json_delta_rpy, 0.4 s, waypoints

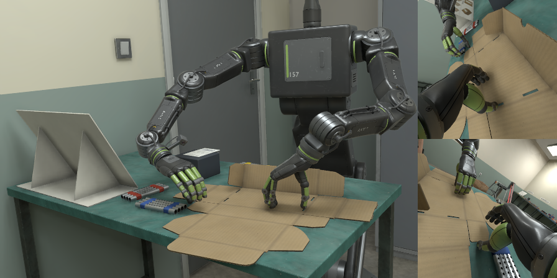R 616 -180 31, 6 44 -90, 44 79 42, 60, tips 15 9 125, 21 84 125, 4 84 125, -12 85 122, -28 87 109. L 553 60 18, 1 2 -100, -7 100 2, 61, tips 15 -9 125, 21 -85 125, 4 -85 125, -12 -85 121, -27 -83 111. Base. Camera 1549 375 399, -86 -47 -19, -46 88 -6

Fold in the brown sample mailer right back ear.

{"right": {"position": {"x": 0.5, "y": 9.9, "z": -0.7}, "rotation": {"roll": 0.1, "pitch": 0.0, "yaw": 0.0}, "grip": 0.63, "thumb": {"thumb_x": -0.6, "thumb_y": -0.8, "thumb_z": -1.0}, "index": {"index_x": 0.0, "index_y": 0.1, "index_z": -0.2}, "middle": {"middle_x": 0.0, "middle_y": 0.0, "middle_z": -0.1}, "ring": {"ring_x": 0.0, "ring_y": -0.2, "ring_z": 0.0}, "little": {"little_x": -0.2, "little_y": -0.2, "little_z": 0.0}}, "left": {"position": {"x": -6.6, "y": 8.7, "z": -20.7}, "rotation": {"roll": 3.3, "pitch": 1.5, "yaw": -0.3}, "grip": 0.59, "thumb": {"thumb_x": 0.2, "thumb_y": -0.1, "thumb_z": 0.0}, "index": {"index_x": 1.2, "index_y": -1.2, "index_z": 0.2}, "middle": {"middle_x": 1.0, "middle_y": 9.4, "middle_z": 1.6}, "ring": {"ring_x": -0.1, "ring_y": -0.4, "ring_z": 0.0}, "little": {"little_x": -0.3, "little_y": -4.0, "little_z": -2.0}}, "base": {"forward": -0.1, "left": 0.0, "turn_left": 0.0}}
